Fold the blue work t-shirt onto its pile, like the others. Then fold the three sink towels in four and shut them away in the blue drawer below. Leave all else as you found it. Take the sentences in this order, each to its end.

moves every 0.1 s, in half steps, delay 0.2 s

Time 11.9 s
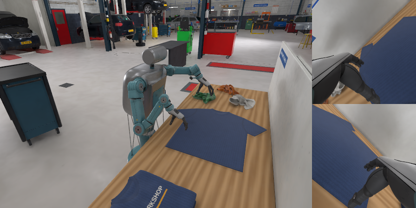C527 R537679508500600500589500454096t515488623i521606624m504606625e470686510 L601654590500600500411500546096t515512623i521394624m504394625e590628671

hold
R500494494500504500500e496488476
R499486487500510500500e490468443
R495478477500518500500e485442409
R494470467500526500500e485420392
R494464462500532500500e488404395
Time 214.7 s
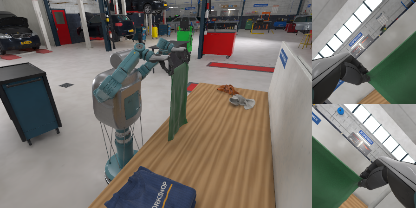C527 R521575485547585476576447461000t513538625i522548625m504549626e440583454 L551575544547585476425553539000t515460625i522448626m505452624e519571634

B499494499
hold
hold
hold
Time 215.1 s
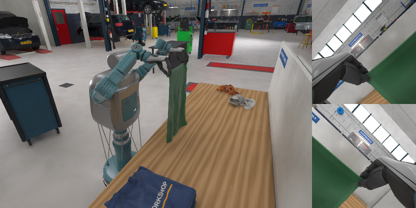C527 R518575481547585476576447461000t513538625i522548625m504549626e438583452 L549575541547585476425553539000t515460625i522448626m505452624e517571632

hold
hold
hold
hold
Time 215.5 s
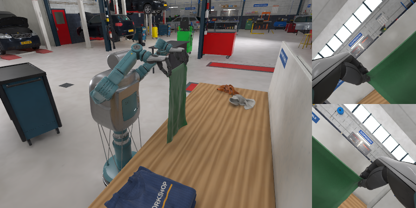C527 R518575482547585476576447461000t513538625i522548625m504549626e438583452 L549575541547585476425553539000t515460625i522448626m505452624e517571632

R500500500 L500500500
hold
hold
hold
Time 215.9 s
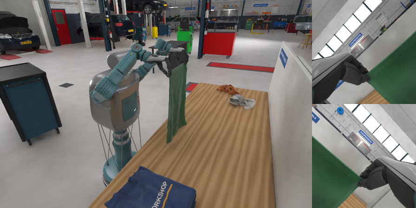C527 R518575482547585476576447461000t513538625i522548625m504549626e438583452 L549575541547585476424553539000t515460625i522448626m505452624e517571632

hold
hold
hold
hold
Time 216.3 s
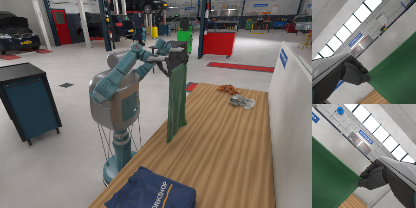C527 R518575482547585476576447461000t513538625i522548625m504549626e438583452 L549575541547585476424553539000t515460625i522448626m505452624e517571632

hold
hold
hold
hold
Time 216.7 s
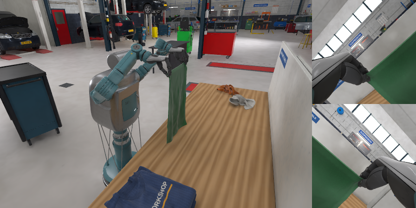C527 R518575482547585476576447461000t513538625i522548625m504549626e438583452 L549575541547585476424553539000t515460625i522448626m505452624e517571632

hold
R487502507 L486502508
R470502515500500503500 L471502516500500503500
R454502522503500506500 L459502523501500504500
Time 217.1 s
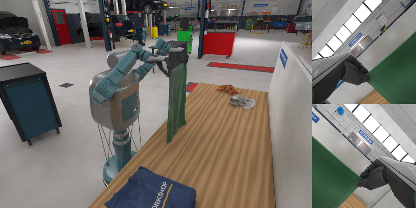C527 R518575482547585476576447461000t513538625i522548625m504549626e437583452 L549575541547585476424553539000t515460625i522448626m505452624e517571632

R449504525503502506500 L453506526503500506500
R454510522503502506500 L456510523503502506500
R466514516503500506500e483488500 L466512519504502507500
R486518508503500506500e482488498 L486518508504500507500
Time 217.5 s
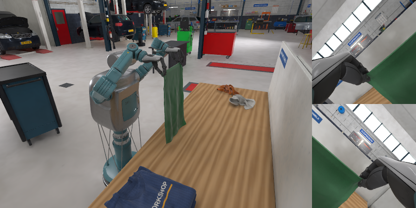C527 R509576487544587477577450460000t513538625i522548625m504549626e435581452 L540576546544587477423550540000t515460625i522448626m505452624e515570636

R506520497503500506500e489496497 L506522497
R529528484503500506500e503510494 L530528485501500504500
R546534475e511522492 L547534477503500506500
R551536473503500503500e514524492 L553538474
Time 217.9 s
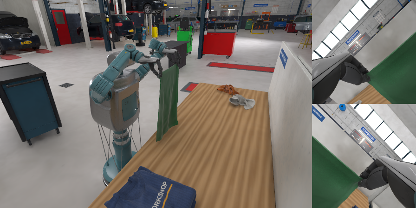C527 R507580488541589478579454459000t513537625i522548625m504549626e433580451 L537580547541588478422547541000t515460625i522448626m505452624e516572636

R551538473503500503500 L550540474503500503500
R546538475501500504500 L547538477
R544540477501500504500 L544538477503500503500e514516486
R543538478503500503500 L543538478501500504500e512514486
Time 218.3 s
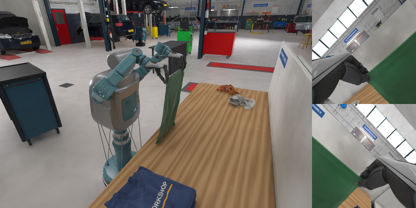C527 R517588483539590480580457458000t513537625i522548625m504549626e437585450 L547588542539590480420543541000t515460625i522448626m505452624e520576632

R541538477503500503500 L543538478501500504500
R541538477 L543540481
R541540480500500503500 L541540480503500503500
R541540480501500504500 L541540480503500503500
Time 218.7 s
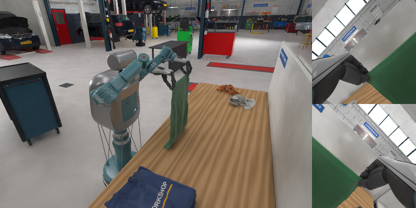C527 R525596478536591482581460457000t513537625i522548625m504549626e440590449 L556596537536591481419541542000t515460625i522448626m505452624e523579629

R541540477501500504500 L541540480501500504500
R541540477503498503500 L541540480
R541540477503498503500 L543540478501500504500
R541540477501500504500 L543540478e510516479
